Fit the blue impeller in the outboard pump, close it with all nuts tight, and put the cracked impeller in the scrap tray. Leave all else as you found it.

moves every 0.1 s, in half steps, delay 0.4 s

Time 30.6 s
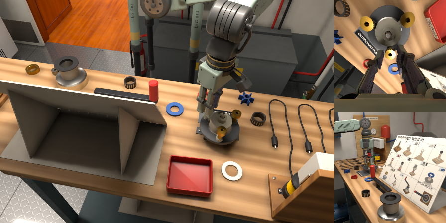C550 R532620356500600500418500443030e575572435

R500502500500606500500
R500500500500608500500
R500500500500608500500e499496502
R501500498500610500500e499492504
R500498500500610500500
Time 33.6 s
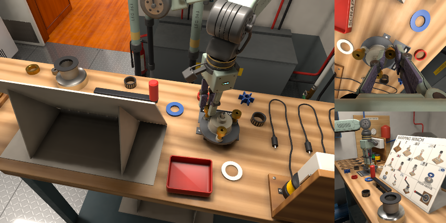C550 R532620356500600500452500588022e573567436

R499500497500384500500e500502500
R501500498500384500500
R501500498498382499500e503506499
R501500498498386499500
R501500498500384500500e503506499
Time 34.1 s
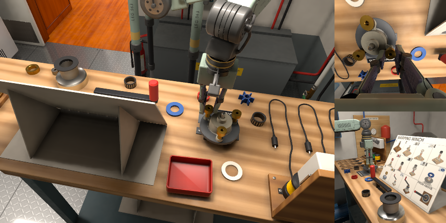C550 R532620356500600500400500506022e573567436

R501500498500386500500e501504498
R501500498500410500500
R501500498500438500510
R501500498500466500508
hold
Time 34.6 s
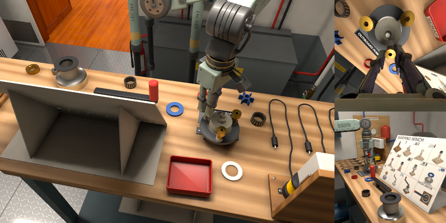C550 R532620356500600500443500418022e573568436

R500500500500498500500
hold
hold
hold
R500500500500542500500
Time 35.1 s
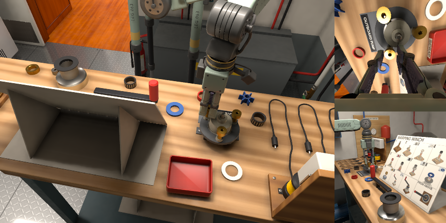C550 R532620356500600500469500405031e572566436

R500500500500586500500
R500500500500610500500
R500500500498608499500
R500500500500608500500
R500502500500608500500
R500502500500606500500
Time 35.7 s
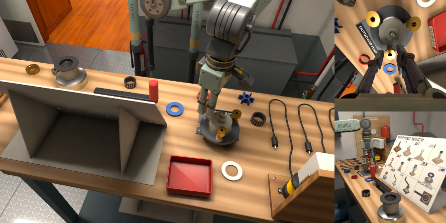C550 R532620356500600500429500429031e574570435

R500500500500610500500e503508499
R502500501500610500500
R500500500500608500500e503510499
R500502500500608500500e499496502
R500500500500610500500
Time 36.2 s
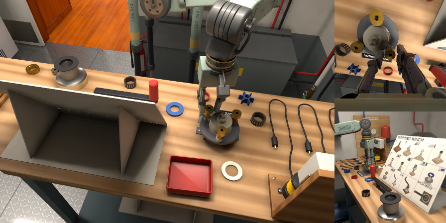C550 R532620356500600500401500517031e575576434

R500498500500610500500e501504498
R500500500500608500500e499494502
R500500500500610500500e497490501
R500500500500606500500
R500502500500608500500e500500500
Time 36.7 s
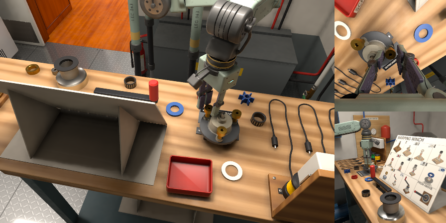C550 R532620356500600500456500590031e576577433

R500502500500610500500e499496502
R500500500500610500500
R500500500500604500500e499496502
R501500498500578500500e498484506
R499498502500544500470
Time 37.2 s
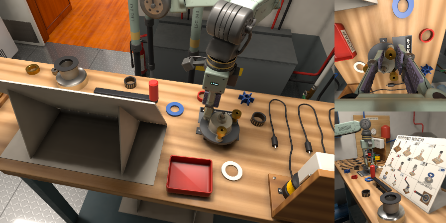C550 R532621356500600500548500588031e575576434

hold
R500500500500502500500
R501500498500494500500
R501500498500482500500
R501500498500446500500
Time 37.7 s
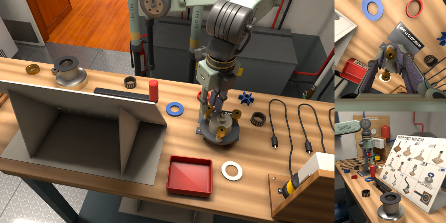C550 R532620356500600500588500548027e575575434

R501500498500408500500
R501500498500386500500
R501500498500384500500
R501500498500384500500
R500500500501382498500e496486505
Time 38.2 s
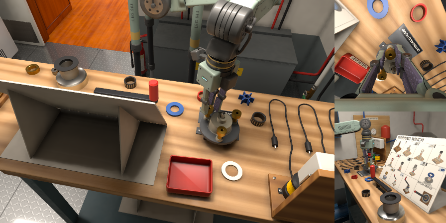C550 R532620356499600500566500575022e575573435

R500500500501382498500
R500500500500384500500e501504498
R500500500500382500500e500500500
R500500500500382500500e503506499
R500500500500384500500e500500500
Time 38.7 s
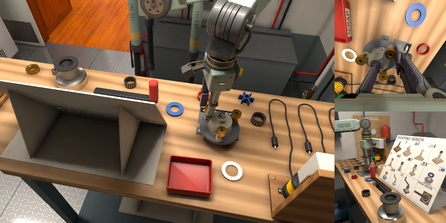C550 R532620356500600500471500596022e573567436

R500500500500386500500e498496499
R500500500500384500500e501502498
R500500500500386500500
R500500500500382500500e501504498
R500500500500382500500e500500500
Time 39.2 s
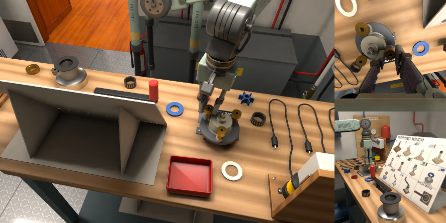C550 R532620356500600500403500525022e573567436

R500500500500384500500e501506498
R500500500500388500500e500502500
R500500500500410500500
R500500500500438500510
R500500500500468500508
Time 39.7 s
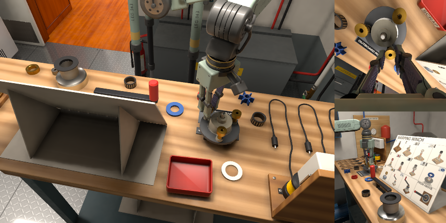C550 R532620356500600500428500431022e573567436

R500500500500488500500
hold
R500500500500508500500
R500500500500544500500
R500500500500582500500
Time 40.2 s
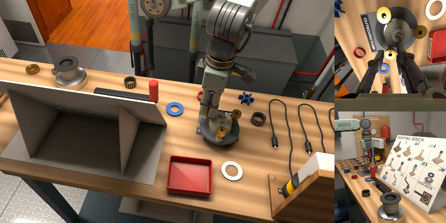C550 R532620356500600500469500405031e572566437

R498500499500602500500
R498500499500606500500
R500500500500608500500
R501500498500608500500
R500502500500608500500
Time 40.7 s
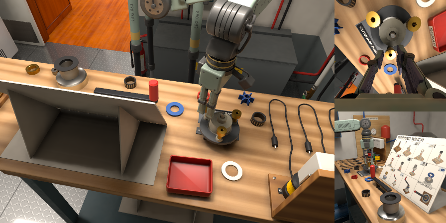C550 R532620356500600500436500423031e573568436

R500502500500608500500e503508499
R502500501500610500500
R500498500500610500500e501508496
R500500500500610500500e499496502
R500500500500608500500e499492504
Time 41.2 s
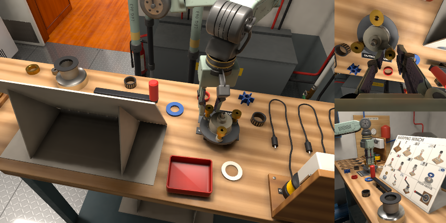C550 R532620356500600500401500516031e575576434

R500500500500606500500
R500502500500610500500e500498500
R500500500500610500500
R500498500500608500500e501504498
R500500500500608500500e499496502
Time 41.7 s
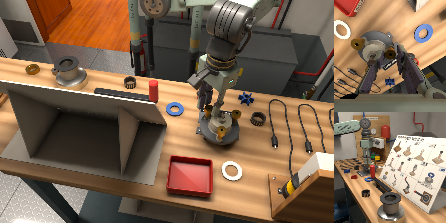C550 R532620356500600500448500585031e575576434

R500500500500608500500e499492504
R499500502500610500500
R500502500500606500500e499496502
R501500498500574500500
R500498500500542500500e499490504
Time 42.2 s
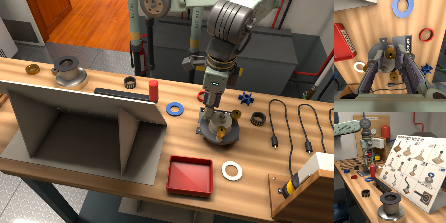C550 R532620356500600500548500588031e575576434

R500500500500518500500
hold
hold
R500500500500500500500
hold
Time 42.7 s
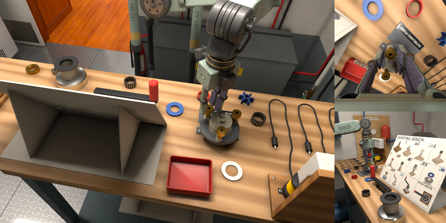C550 R532620356500600500588500548031e575576434

R500500500500500500470
R500500500500498500500
hold
R500500500500492500500
R500500500500482500500
R500500500500446500500
R500500500500410500500
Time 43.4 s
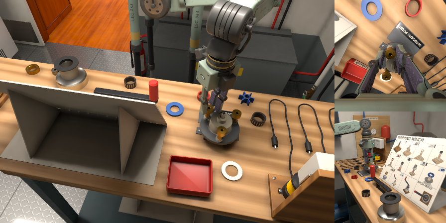C550 R532620356500600500588500548024e575575434

R500500500500390500500
R500500500500386500500
R500500500500384500500
R500500500500386500500e497488503
R500500500500384500500
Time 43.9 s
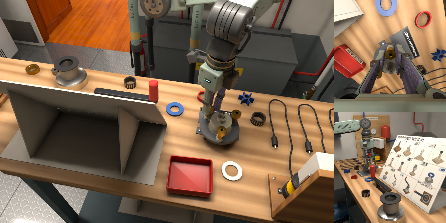C550 R532620356500600500550500587022e574571435

R500500500500386500500e503506499
R500500500500386500500
R500500500500386500500e501504498
R500500500500384500500e500502500
R500500500500384500500e499498502
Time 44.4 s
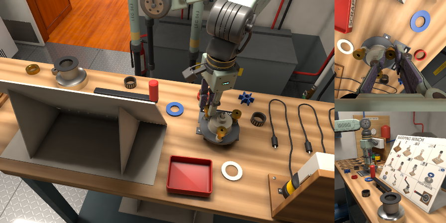C550 R532620356500600500452500587022e573567436

R498498499500382500500e500500500
R498498499500384500500
R500498500500386500500e501504498
R500498500500384500500e500500500
R500498500500384500500e503508499
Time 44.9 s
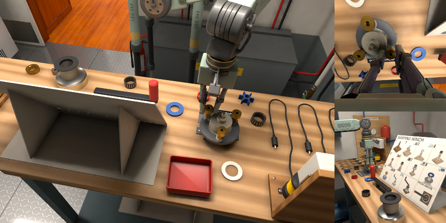C550 R532620356500600500400500504022e573567436

R500496500500388500500e500500500
R498498499498408499500
R500498500500438500500
R500498500500466500500
R501500498
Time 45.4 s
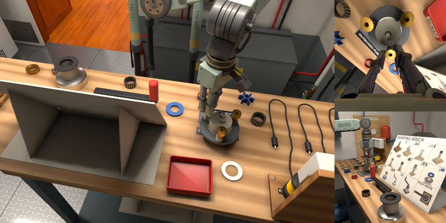C550 R532620356500600500443500418022e573567436

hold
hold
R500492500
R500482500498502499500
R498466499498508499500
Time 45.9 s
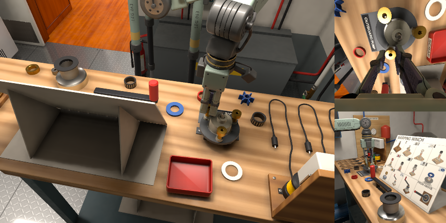C550 R532619356500600500469501405022e572565436

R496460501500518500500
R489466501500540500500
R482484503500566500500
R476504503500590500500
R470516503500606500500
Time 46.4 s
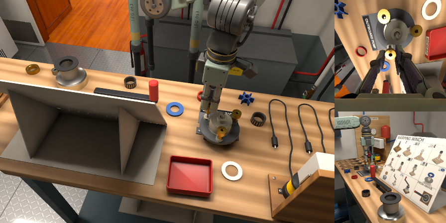C550 R532614356500600500464500407023e571563437

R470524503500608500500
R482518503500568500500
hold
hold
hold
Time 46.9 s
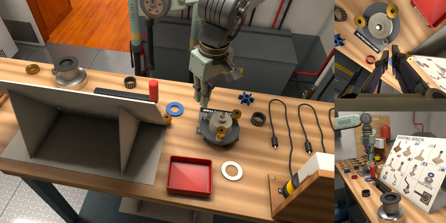C550 R526614357500600499413500450002e572568434

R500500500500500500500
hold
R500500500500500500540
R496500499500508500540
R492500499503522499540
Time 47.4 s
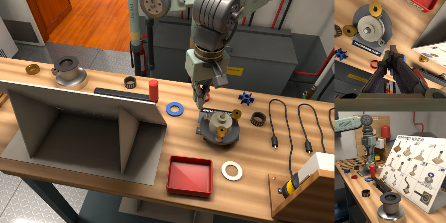C550 R525615357500600499405500470000e573571432

R484498499503548499540
R475496500503574499534
R468496500503594499500
R466496500503606497500e487492477
R465496499503610497500e485490476
R465494499503610497500e485496474
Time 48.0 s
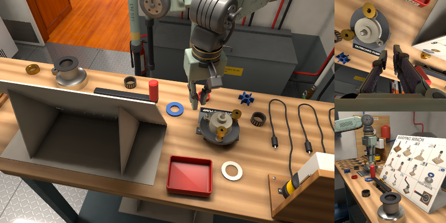C550 R523615357500600500401500485018e572572430

R463494498504610499500e484490478
R463494498506612500500e483492475
R464494501506610500500e481490475
R465496499506610500500e481490475
R460500500509610499500e479498468
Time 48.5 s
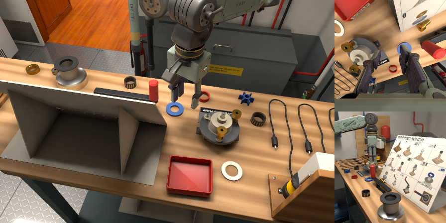C550 R514614357504600501435501576044e568572423

R453502502511610497500e474496464
R446508504514610496500e466488462
R443510507514608494500e462496454
R441512508516608495500e457494452
R439514508520606496500e450488452
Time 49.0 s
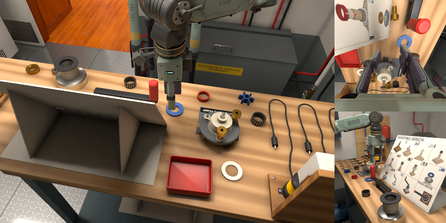C550 R504613357507600503527495596044e563570415

R443516507520600496500e453494456
R451520507520586498500e462506460
R466526508515560499500e472496476
R479534508509536499500e483494488
R489532507504516499500e495500496
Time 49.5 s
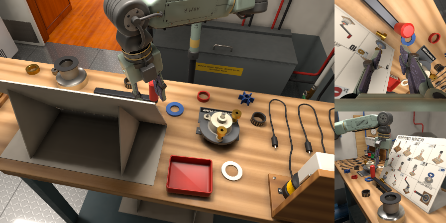C550 R489616359517598507593482532044e552568404

R498524506502506501500
R501514503
hold
hold
R500500500
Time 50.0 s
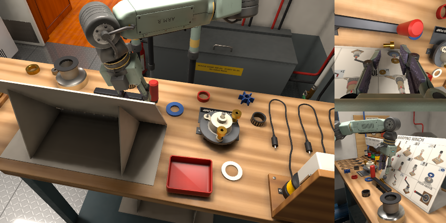C550 R482623361522597509597479492044e548568400

R500506500
R501514503
R504526506
R508534509
R508540509
R508538509
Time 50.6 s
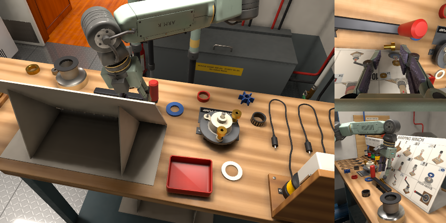C550 R483625361521597509597479492044e548569400

R506534508
R504524506
R503518503
R502510501
R502504501
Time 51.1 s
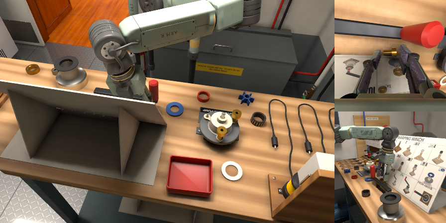C550 R484634363522597509597479492044e551574401

hold
hold
R500500500500500500460
R500500500500500500460
R500500500500500500460
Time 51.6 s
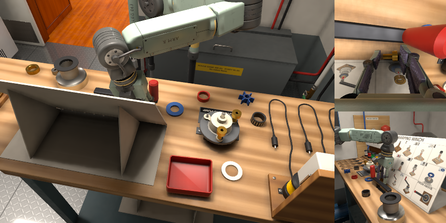C550 R485637364521597509597479492044e552575401

R500500500500500500462
hold
hold
hold
hold
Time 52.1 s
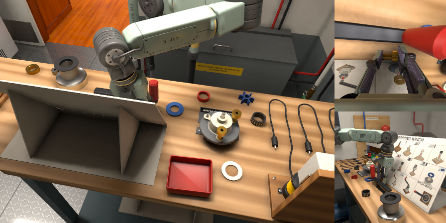C550 R485637364521597509598479492034e552575401

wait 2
R498496499
R499492497
R497480495
R497468495
R496456492
